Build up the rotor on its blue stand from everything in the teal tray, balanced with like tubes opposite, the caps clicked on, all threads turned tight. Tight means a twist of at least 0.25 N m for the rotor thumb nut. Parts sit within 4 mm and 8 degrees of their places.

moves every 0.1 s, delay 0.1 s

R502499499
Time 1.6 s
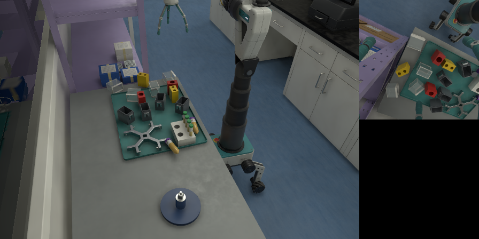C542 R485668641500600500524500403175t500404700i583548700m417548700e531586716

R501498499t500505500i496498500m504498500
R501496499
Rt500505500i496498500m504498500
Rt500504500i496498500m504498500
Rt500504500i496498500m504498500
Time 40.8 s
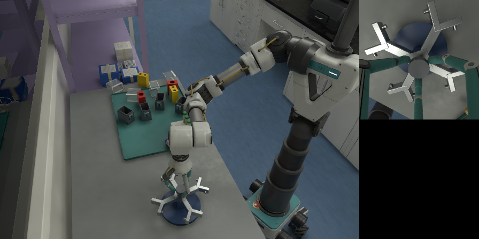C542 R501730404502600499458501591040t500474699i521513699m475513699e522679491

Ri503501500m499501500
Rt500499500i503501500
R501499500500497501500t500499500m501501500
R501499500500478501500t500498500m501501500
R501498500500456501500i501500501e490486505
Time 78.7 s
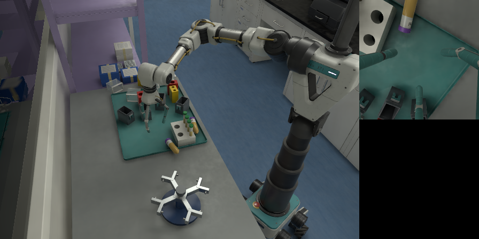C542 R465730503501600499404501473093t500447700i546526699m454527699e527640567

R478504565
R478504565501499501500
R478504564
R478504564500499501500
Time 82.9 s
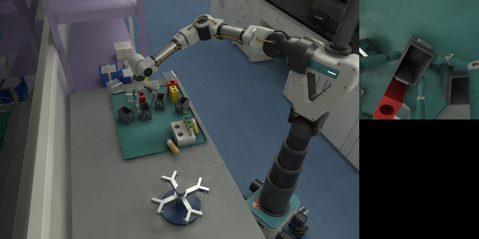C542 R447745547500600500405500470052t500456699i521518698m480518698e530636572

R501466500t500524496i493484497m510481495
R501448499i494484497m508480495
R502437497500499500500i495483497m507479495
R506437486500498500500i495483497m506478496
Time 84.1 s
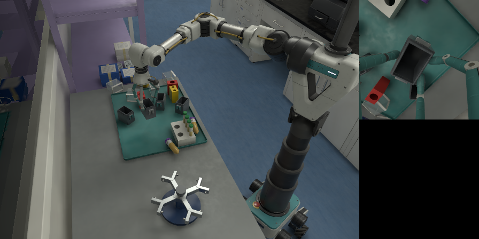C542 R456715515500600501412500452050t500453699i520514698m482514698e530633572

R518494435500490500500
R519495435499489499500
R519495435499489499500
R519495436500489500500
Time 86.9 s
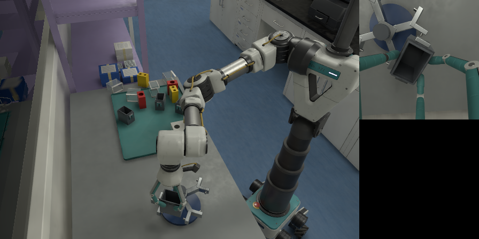C542 R493710378499600500471499404050t500453699i520514698m482514698e519653466

R503511500501501499500
R503525501501502498500
R504541502501503498500
R502547501
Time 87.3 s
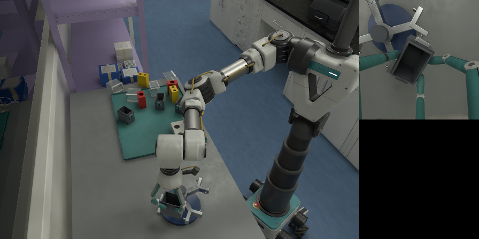C542 R493716378501600500470501405050t500453699i520514698m482514698e519654466

R502545501i500484497m504480495
R503538501
R502530500
R502524500
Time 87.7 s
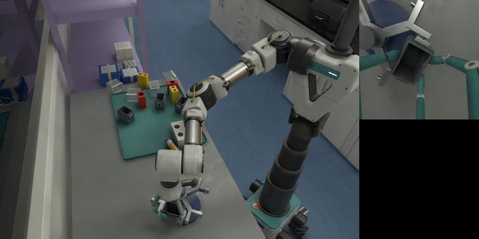C542 R493732378502600501468501405050t500453699i520513698m482514698e522662466

R502514500
hold
hold
hold
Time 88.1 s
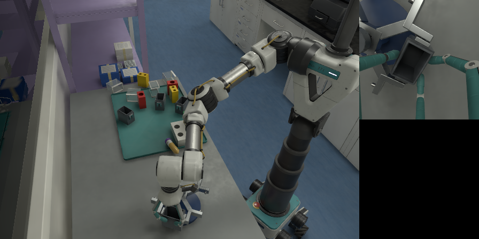C542 R493737378502600500468501405050t500453699i520513698m482514698e523665465

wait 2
R501499501t500514498i499494499m503492498
Rt500499500i500499500m500499500
Ri501500500m499500500
Rt500499500i502500500m498500500
R502499500t500499500i503500500m497500500
Rt500498500i503501500m497501500
Rt500492500i514506501m485506501
Rt500488500i524512501m472512501
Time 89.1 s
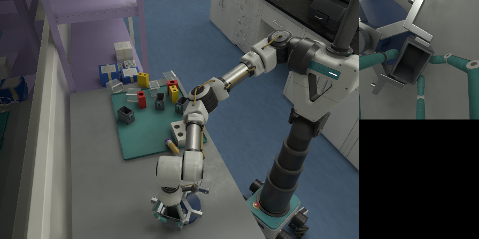C542 R493737378502600500468501405058t500449699i523516698m479516698e524665465

Rt500492500i519509501m478509501
Rt500499500m489504500
R501490501t500503500m499500500
R501474501t500504500e494487500
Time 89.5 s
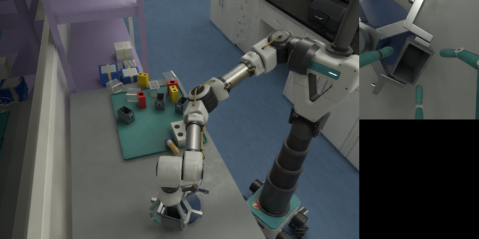C542 R493737378502600500468501405095t500440699i544526699m455526699e524665465

R502459509500498500500t500505500i502501500m498501500
R504453522500495500500i497499500m503498500
R506461541500491500500t500503500i502501500m498501500
R505476556500488500500
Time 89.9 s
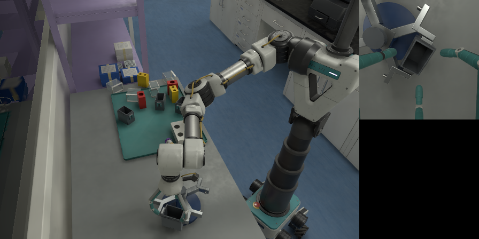C542 R494725383501600500471501404091t500446699i544526699m456525699e520661469

R506492566501486499500
R506499570501485499500
R508502570501485499500e490501571
R508501570500485499500
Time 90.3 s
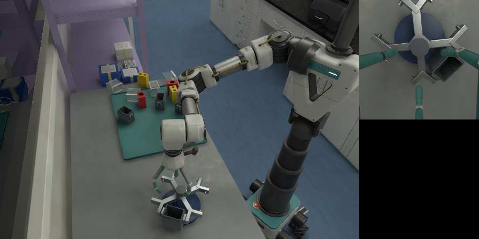C542 R495721405501600500488500401094t500447699i546527699m454527699e513662491

R508501569500484500500
R507501570501484500500
R507501570501484500500
R507501569501485499500
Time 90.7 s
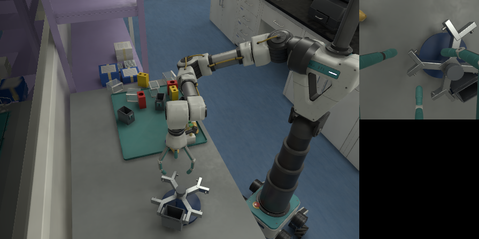C542 R497722430500600500507500400094t500447699i546527699m454527699e512661516

R507501569501485499500
R507501569501485499500
R507501570501485499500
R507501570500485500500
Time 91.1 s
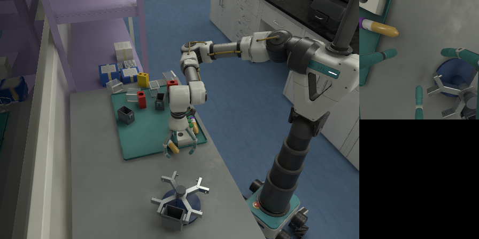C542 R499723454501600501525500403094t500447699i546527699m454527699e515655541

R507501569500485500500
R507501569500484500500
R507500569500484499500
R507500569500485500500
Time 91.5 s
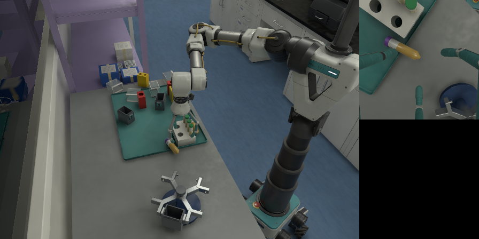C542 R500724478500600500543500410094t500447699i546527699m454527699e524642563

R507501570500485500500
R507501570500485500500
R507501570500485500500e544449533
R507500569500485500500e543452526
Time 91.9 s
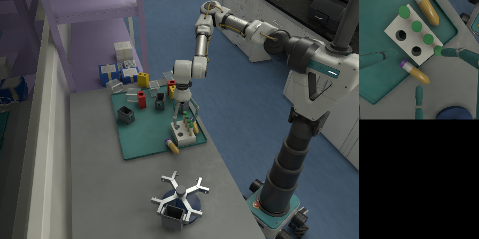C542 R502725503500600500559500419094t500447699i546527699m454527699e537623579

R507501569500485500500e542456521
R507501570501485500500e540458516
R507503570501485500500
R507505569500484500500
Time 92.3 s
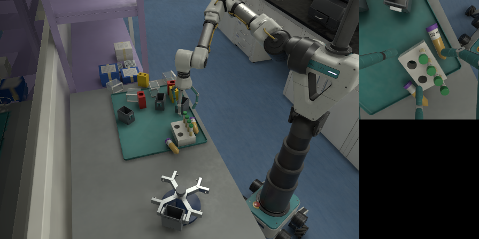C542 R504726527500600500572500431094t500447699i546527699m454527699e552607588

R507509568500484500500
R506514567500484500500
R506516560500486501500
R505514549500489501500
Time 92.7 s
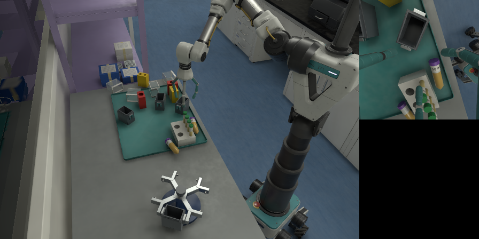C542 R506729551501600500584499446094t500447699i546527699m454527699e563596590

R504510533501492501500
R502504517
hold
R501499500
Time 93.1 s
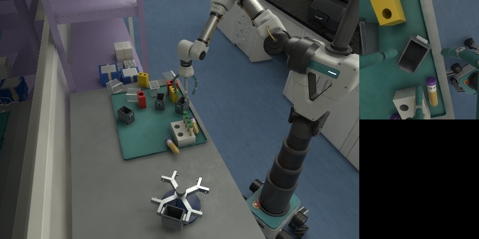C542 R506733562500600500589500454094t500447699i546527699m454527699e566594590

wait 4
R500499498
hold
hold
hold
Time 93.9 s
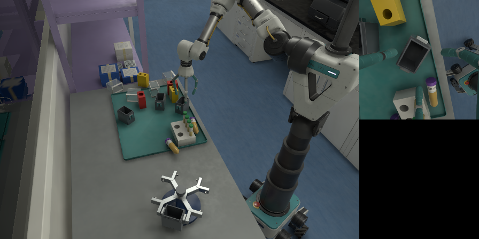C542 R506733562500600500589500454094t500447699i546527699m454527699e565594590

hold
R499512500e492513502
R498525500500500499500
R498533500
R499530499
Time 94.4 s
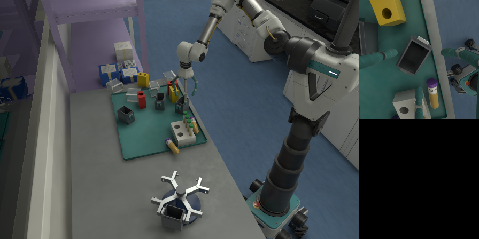C542 R506737562500600500589500454094t500447699i546527699m454527699e563597590

R501519499
hold
hold
Rt500503500i497499500m503498500
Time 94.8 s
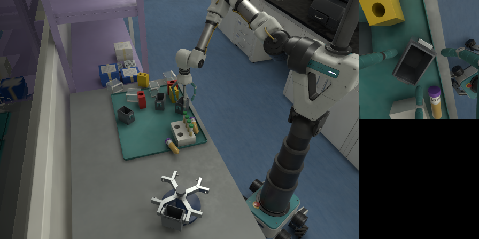C542 R505745562501600500589499454094t500447699i546527699m454527699e559601590

Rt500505500i495497500m505497500
Rt500505500
Rt500505500i496497500m505497500
Rt500505500i496497500m504497500
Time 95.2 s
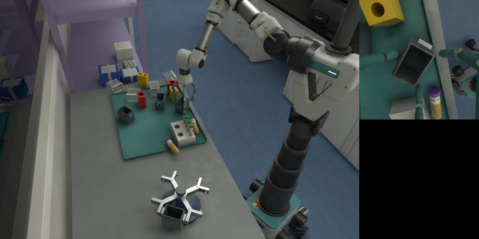C542 R506745562501600500589499454085t500451699i542524699m458524699e559601590

Rt500505500i496498500m504498500
Rt500505500i496498500m504498500
Rt500499500i496498500m504498500
Rt500499500i496498500m504498500
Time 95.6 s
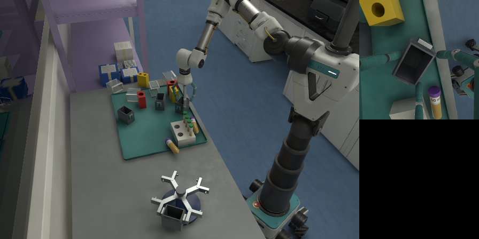C542 R505745562501600500589500454075t500455699i538522699m462522699e559601590

Ri496498500m504497500
Ri496498500m504497500
Ri496497500m504497500
Ri500499500m504497500
Ri501500500m504497500
Rm504497500
Rm504497500
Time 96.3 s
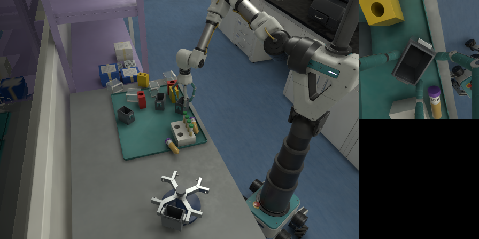C542 R506745562501600500589500454068t500454699i533520699m469519700e559601590

hold
Rt500507499i492495498m507494498
Rt500515498i482489496m516489495
Rt500522496i475485493m524484492
R501496499t500522496i483486495m519485494
R501484498t500526495i489485496m513483495
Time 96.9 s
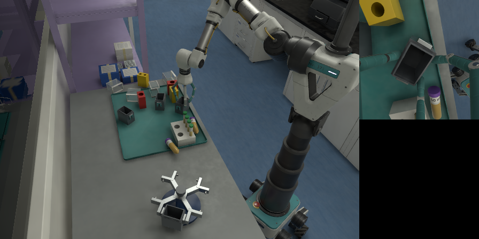C542 R506745562501600500589500454053t500456699i522518697m479517697e559601590

R501468494t500524496i495484498m507482497
R501452486i495483497m506480496
R501443476500499500500e521482503
R501441467500498500500i496482497m505479496
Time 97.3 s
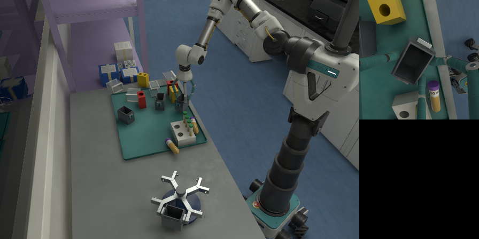C542 R505737561501600500588500453049t500455699i519516697m483516697e562597590

R501444460
R502451454500498500500i497483497m503479496
R502459448500498500500i498483497m502479496
R503471441499498500500
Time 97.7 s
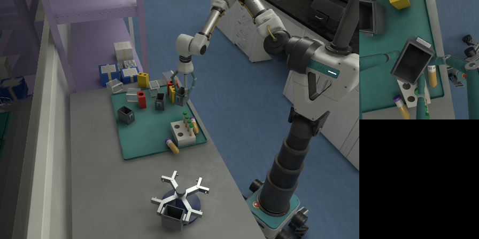C542 R505718548500600500589500455049t500454699i519515698m483515698e568591590

R503482436499498500500i500483497m502480496
R503492434499498500500
R504496433500498500500e459535491
R504498433500498500500
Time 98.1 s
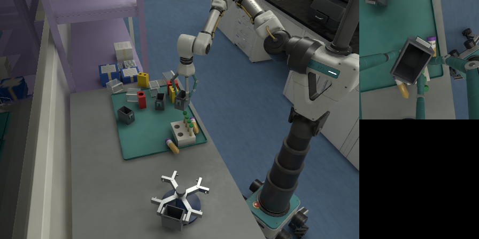C542 R506710527500600500590500457049t500453699i520514698m482514698e561596589

R505498432500498500500
R506498432
R507498432499498500500
R508498433
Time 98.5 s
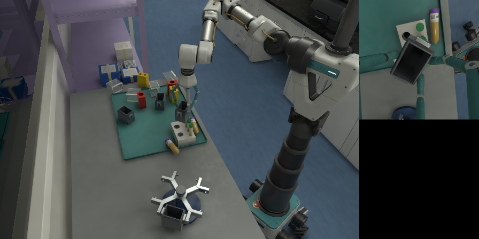C542 R508710504501600500591500459049t500453699i520514698m482514698e544612583

R509498433500498500500
R509498433500498501500
R510497433500498501500
R510497433500498501500e468554442
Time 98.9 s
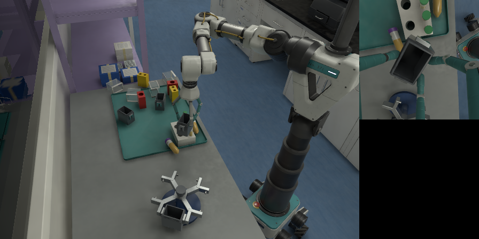C542 R510711481501600500592499461049t500453699i520514698m482514698e528636570

R512497434500498500500
R512498434500498501500
R513498434e480528436
R514498434499498501500e481511438
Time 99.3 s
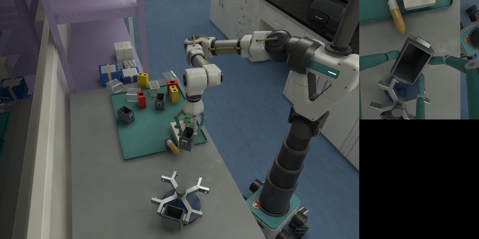C542 R513710457501600500593499464049t500453699i520514697m482514698e518654547

R514497434499498500500e482498439
R515497435499498500500e484491440
R515497435500498500500e488493439
R516497435500498501500e491490439
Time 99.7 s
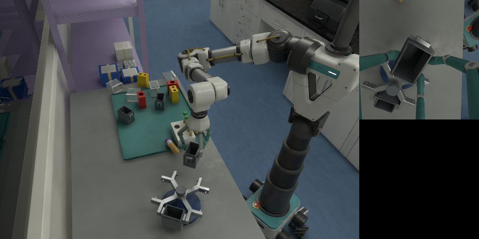C542 R518711434501600500594499466049t500453699i520514697m482514698e511657523

R517497435e495490439
R517497436499498501500e500492440
R517498439e505498442
R515498448499498501500e507500452
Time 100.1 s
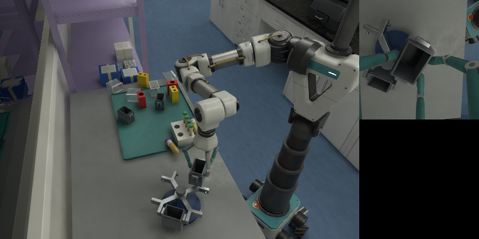C542 R523710412501600501595500468049t500453699i520514697m482514697e509653500

R512498461
R507497478
R504497491
hold
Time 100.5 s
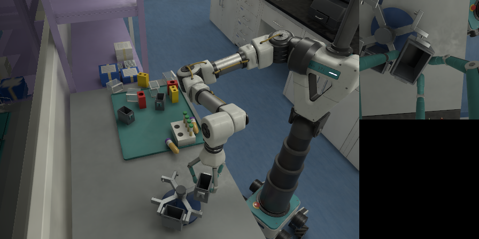C542 R527711396500600500595500469049t500453699i520514697m482514697e512653485

hold
hold
hold
hold
R502497501
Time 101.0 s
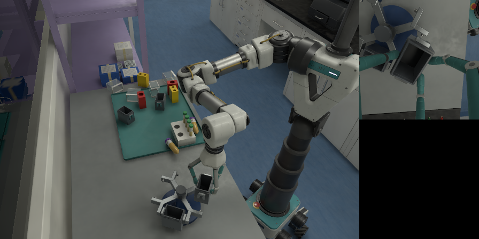C542 R527711396500600500595500469049t500453699i520514697m482514698e512654485

hold
Rt500527495i501484498m501481497
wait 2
R502511500501500500500
R503525500
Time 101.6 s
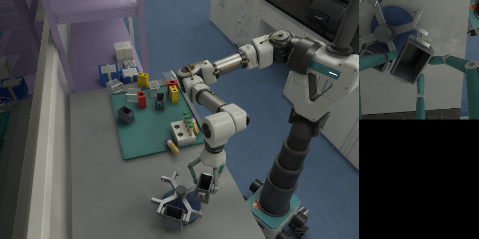C542 R527710396500600500595500469050t500453699i520514698m482514698e512653485

R503542500502500501500
R502548499
R502546500
R502538500
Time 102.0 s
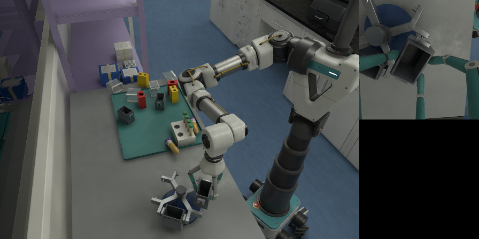C542 R527723396500600502595501469050t500453699i520514698m482514698e514659485

R502530500
R502524501
R502515500
hold
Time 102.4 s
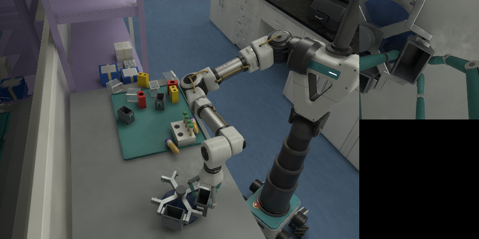C542 R527735396500600502595501469050t500453699i520514698m482514698e516665486

hold
hold
R501499500t500521497i500489498m504492498
Rt500507499i500496499m500495499
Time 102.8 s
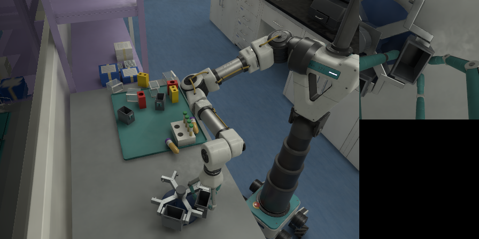C542 R528737396499600502595501469050t500453699i520513698m483514698e516666486

Rt500499500i501500500m499500500
Rt500498500i501500500m498500500
Rt500498500i502500500m497500500
Rt500498500i503501500m497500500
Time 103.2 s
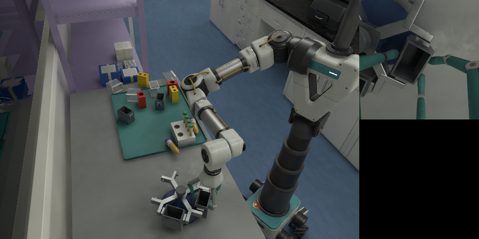C542 R528737396499600502595501469053t500450699i521515698m482516698e516666486

Rt500495500i508503501m492502501
Rt500490500i521510501m478509501
Ri521510501m471512501
R502499500t500496501i514507501m482508501
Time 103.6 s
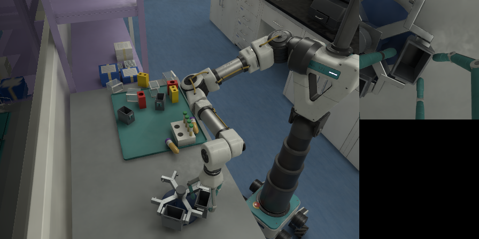C542 R527737396499600502595501469079t500442699i535521699m467521699e516666486

R502497500t500501500m494502500
R501484502t500504500
R499470507t500502500i502501500m499500500
R494463523500499500500t500501500i501500500m500500501
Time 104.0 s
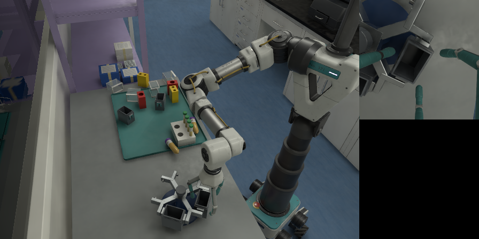C542 R527735397499600502595501469094t500443699i544526700m455526699e516665486

R490469541500498500500t500503500i502501500m499501500
R485480556500498500500t500504500
R483490563500497499500e491487564
R482497565e495487567
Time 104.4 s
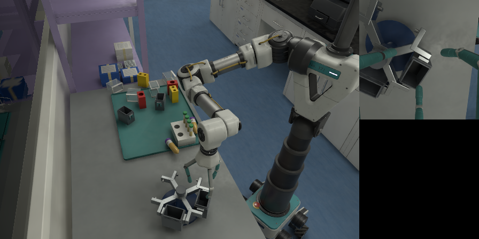C542 R523725411499600501596501471094t500446699i546527700m454527699e512660498

R482499565501497499500
R482500565
R482499565500498500500
R482500565500498500500
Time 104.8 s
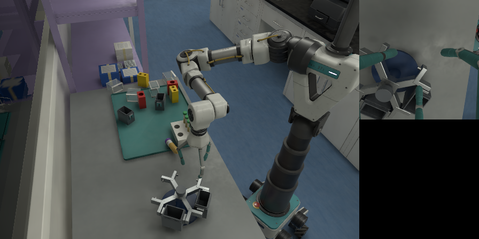C542 R516725433500600501597500474094t500447699i546527700m454527699e511656521

R482499565500497500500
R482499565501497500500
R482499565501497500500
R483499565
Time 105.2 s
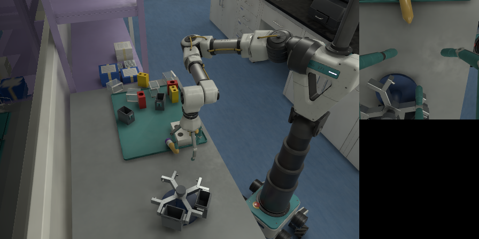C542 R509725456500600500597500477094t500447699i546527700m454527699e515649544

R482499565500498500500
R482499565500498500500
R482499565500497500500
R482499565
